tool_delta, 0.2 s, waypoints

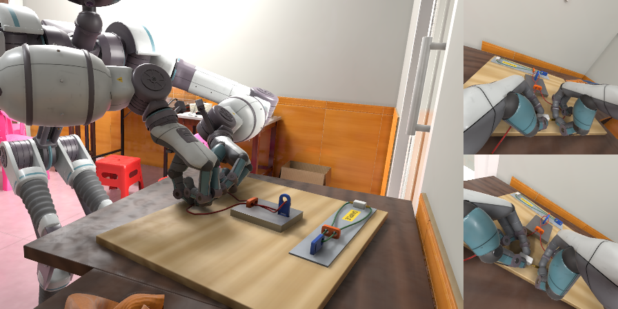R -60 284 710, 0 100 -1, 82 0 -57, 0, tips 24 48 134, 28 67 136, 9 54 92. L -27 268 764, -41 55 -73, -87 0 49, 1, tips 23 -43 153, 24 -72 154, 9 -56 78. Base. Camera 1078, 1 24 97, 100 -6 0

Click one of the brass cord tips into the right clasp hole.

R500500501500500500501t501503498i501496498m500500497 L499500501500500500499t501484495i503517494m500500500 B500500500
